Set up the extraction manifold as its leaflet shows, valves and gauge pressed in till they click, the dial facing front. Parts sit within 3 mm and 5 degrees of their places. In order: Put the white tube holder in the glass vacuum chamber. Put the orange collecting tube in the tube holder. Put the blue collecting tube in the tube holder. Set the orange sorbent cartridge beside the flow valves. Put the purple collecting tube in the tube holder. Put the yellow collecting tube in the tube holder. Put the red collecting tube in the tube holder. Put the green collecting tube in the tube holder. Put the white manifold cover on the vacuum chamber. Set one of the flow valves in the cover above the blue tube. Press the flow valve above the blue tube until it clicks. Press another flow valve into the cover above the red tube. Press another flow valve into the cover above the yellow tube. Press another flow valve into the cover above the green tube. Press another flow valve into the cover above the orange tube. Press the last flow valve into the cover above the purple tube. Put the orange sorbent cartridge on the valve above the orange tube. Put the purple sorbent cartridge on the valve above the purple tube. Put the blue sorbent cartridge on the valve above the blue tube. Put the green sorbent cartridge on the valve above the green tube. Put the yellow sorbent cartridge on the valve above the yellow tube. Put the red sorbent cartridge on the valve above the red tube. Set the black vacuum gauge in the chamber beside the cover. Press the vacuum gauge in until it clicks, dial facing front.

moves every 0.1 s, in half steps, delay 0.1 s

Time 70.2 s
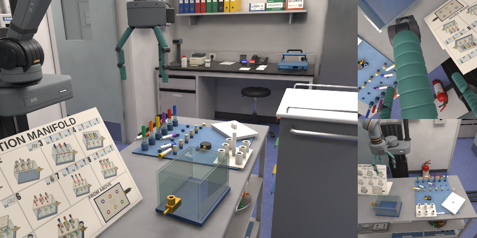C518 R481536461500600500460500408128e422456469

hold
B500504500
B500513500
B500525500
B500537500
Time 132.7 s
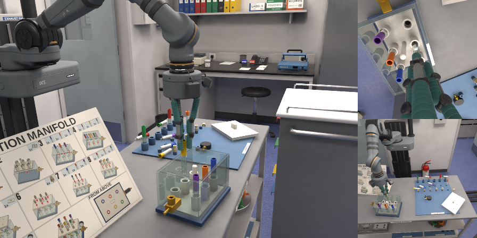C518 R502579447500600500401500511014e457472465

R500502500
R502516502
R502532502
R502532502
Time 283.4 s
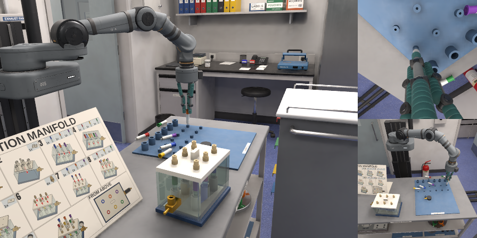C518 R510598595501600500462501408017e466497566

R501456420
R503470400
R503476396
R505478396
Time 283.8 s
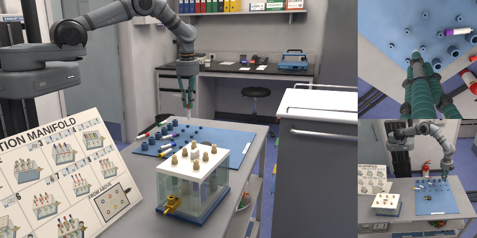C518 R511589577501600500462501408017e467483555

R503480398
R503480394498500502500
R505480394
R507478394
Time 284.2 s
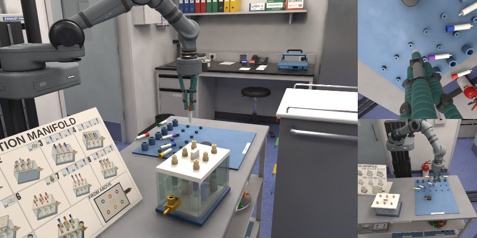C518 R512584555501600500462501408017e468475539

R505478396
R503480396
R503480396
R505480396
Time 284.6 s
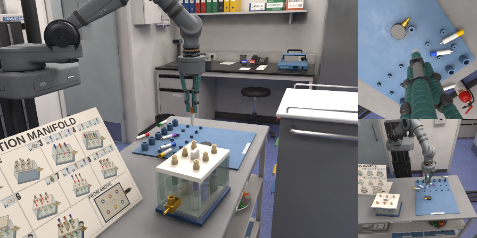C518 R513579531500600500462500407017e467469524

R505480396
R505480396
R505480398
R505480398
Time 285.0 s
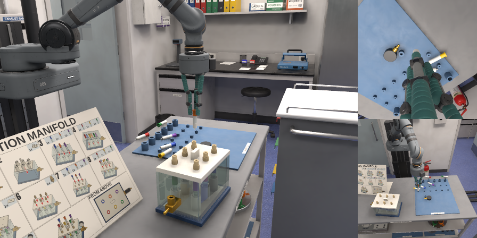C518 R514575509500600500462500408017e466466509

R505478396
R507478396
R505480394
R505480396
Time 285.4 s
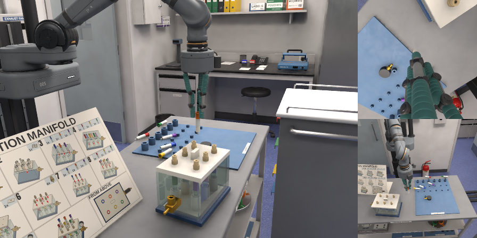C518 R515570486500600500462500407017e464466495

R505480396
R505480396
R505480396
R505480396
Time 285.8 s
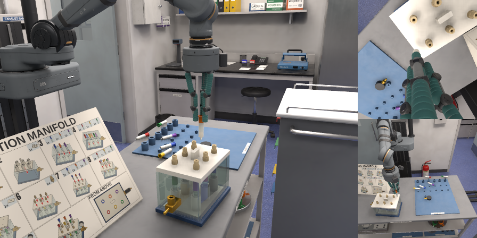C518 R515566466500600500462500408017e463470481

R505480398
R505484412
R505488432
R504494464
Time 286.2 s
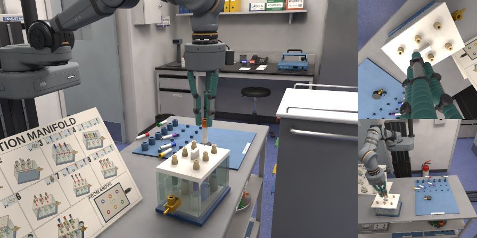C518 R516561442500600500462500408017e464478469

R502498488
hold
hold
R500508502498500498500
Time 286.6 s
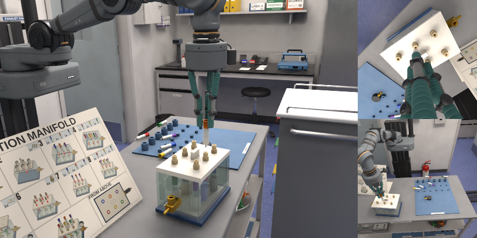C518 R516561439500600500462500408017e464482466

R500516502
R498518502498500498500
R498518500
R500518500
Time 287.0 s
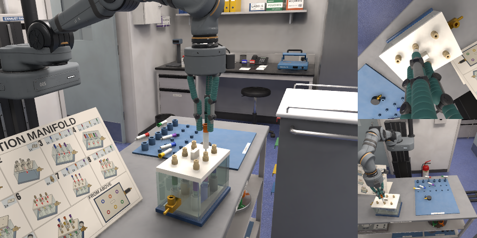C518 R516564439501600498462499408017e463480467

R500518498
R500512500
hold
R500502500
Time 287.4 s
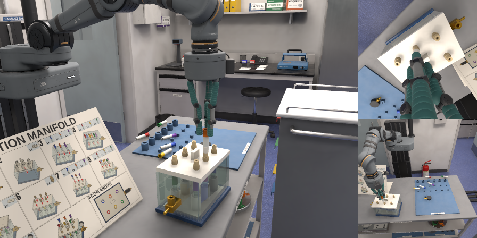C518 R516567439501600498462499408017e464481466

hold
R500502500500500500512
hold
hold
hold
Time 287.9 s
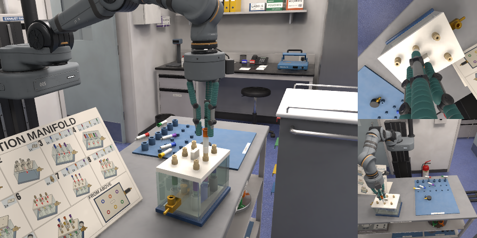C518 R516567439501600498462499408023e464481467

hold
hold
R500480500
R500462500
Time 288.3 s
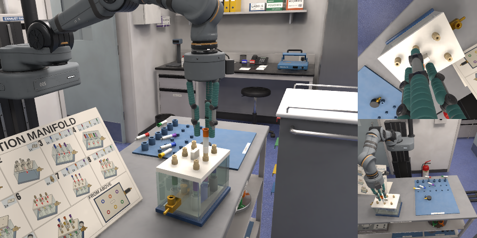C518 R516567439501600498462499408029e464481467

R500458500
R500466500
R500480500
hold
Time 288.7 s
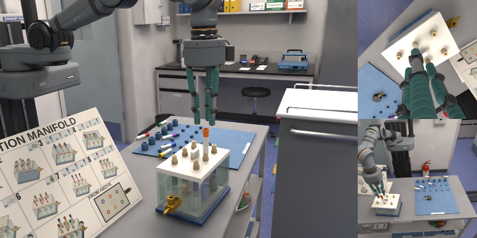C518 R516559439502600498462499408029e463478467

hold
B500499500
B500491500
B500477500
B500465500
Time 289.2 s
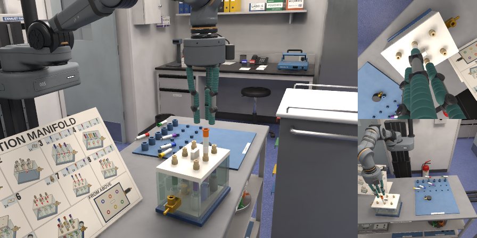C518 R516558439501600498462499408029e462478466

B501465499
B501477499
hold
hold
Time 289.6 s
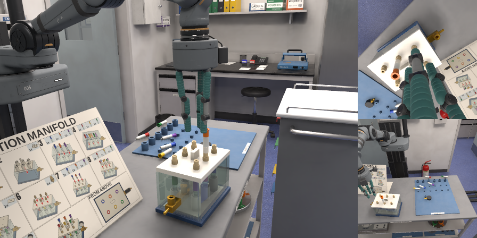C518 R509558423502600499461500408029e457478453

hold
hold
hold
hold
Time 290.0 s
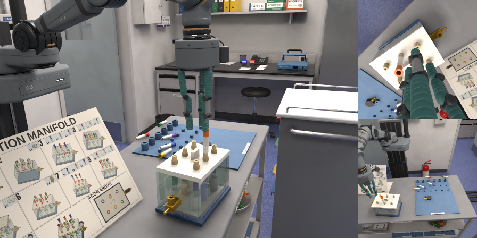C518 R511558427501600498462499408029e457478454

R502500504
hold
hold
hold
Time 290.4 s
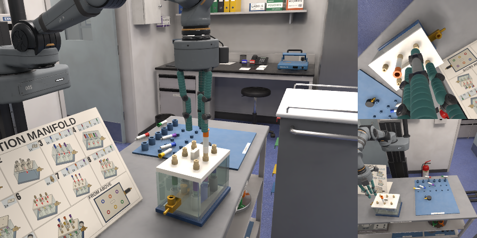C518 R511558426501600498462499408029e457479454

R494508534500506500503
R487514574500512500500
R483516600500518500500
R479518606502522500500
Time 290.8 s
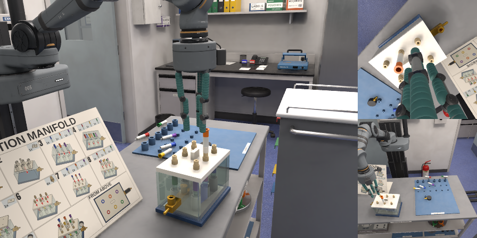C518 R509560433501600498458499409032e456473458

R479520606502524500500
R479520606502526500500
R479522608502528500500
R479522608502530500500
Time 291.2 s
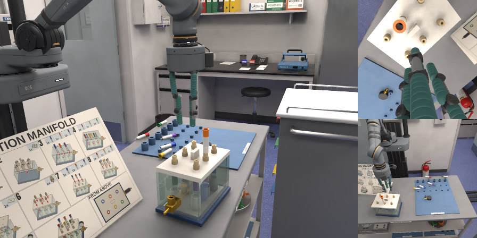C518 R505564456502600499442500419032e453462472

R479520606502532502500
R479520606502532502500
R479522606502532500500
R479520606502532500500
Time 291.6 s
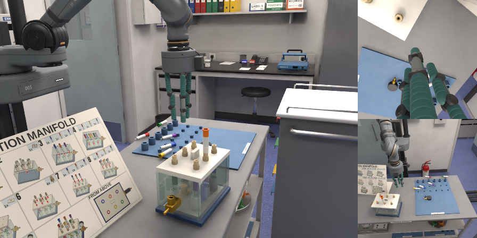C518 R501568477502600499426501432032e453458486

R479520606504532500500
R479520606502532500500
R481522606502532500500
R481522606502532500500
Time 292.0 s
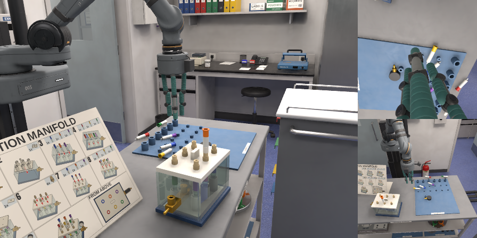C518 R496574503502600500411502455032e454457501

R479520606502530500500
R479520606502530500500
R479520606502528500500
R481520606502526500500
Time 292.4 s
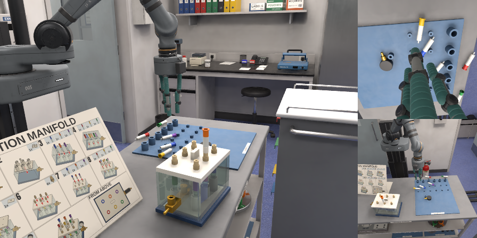C518 R492578524502600500403502474032e454459517

R481522606502524500500
R481524602502522498500
R485534578502516498500
R492542548502510500500
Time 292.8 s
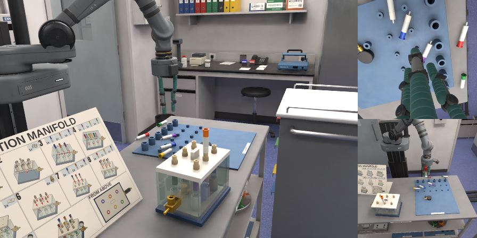C518 R488584550502600501400502495032e453463534

R498530520502506500500
R500510504
hold
hold
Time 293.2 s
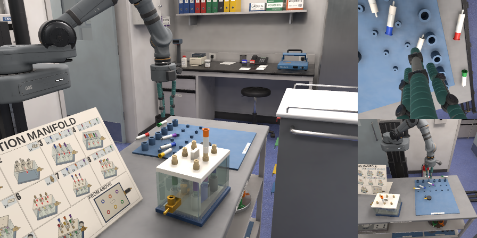C518 R487590556503600501400503501032e454467540

hold
hold
R504528506
R508556510
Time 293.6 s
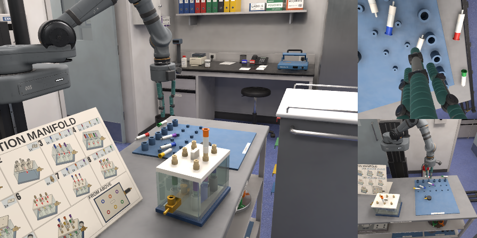C518 R486589556503600502400503501032e454467540

R512572514
R514576514
R512568514
R508556510
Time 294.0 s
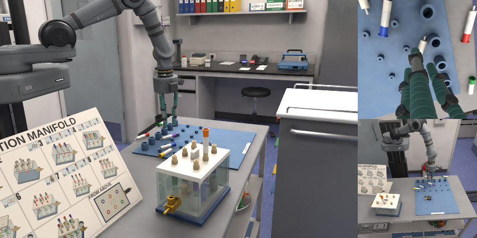C518 R488602559502600501400502501032e460479544

R504536506
R502520502
R502514502
R500516500500502498500
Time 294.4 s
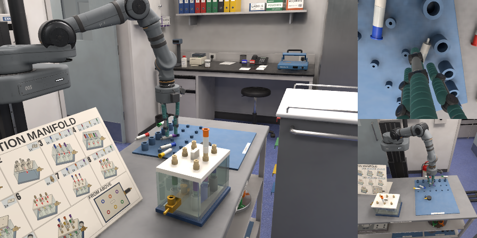C518 R490613560502600501400502501032e462487546

R500520500
R500520500
R500512500
hold
